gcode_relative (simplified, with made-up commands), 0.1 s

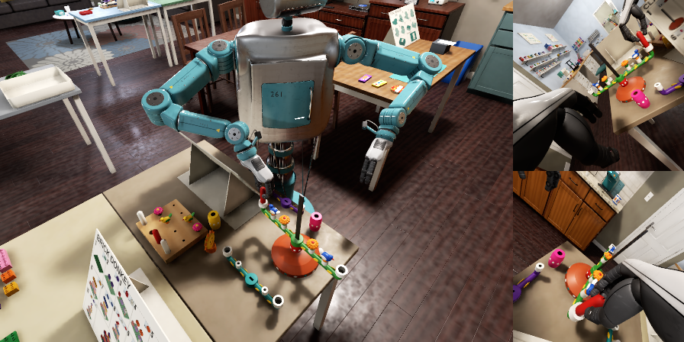R 445 -124 932, -1 0 -100, 82 58 -1, 18, tips 15 29 124, 22 62 126, 4 61 126. L 400 251 926, 21 -14 -97, -79 56 -26, 59, tips 15 -10 124, 21 -83 125, 4 -84 125. Base. Camera 1112 -171 1628, -74 3 -67, 7 100 -3

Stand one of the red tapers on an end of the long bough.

T1 G91 G1 X0.2 Y-1.3 Z16.2 A0.0 B0.0 C0.0 S31.5
T1 M100 (thumb) -0.1 -5.7 0.0
T1 M100 (index) 0.0 7.7 -0.1
T1 M100 (middle) 0.0 7.7 0.0
T2 G91 G1 X0.0 Y0.0 Z0.0 A0.0 B0.0 C0.0 S58.7
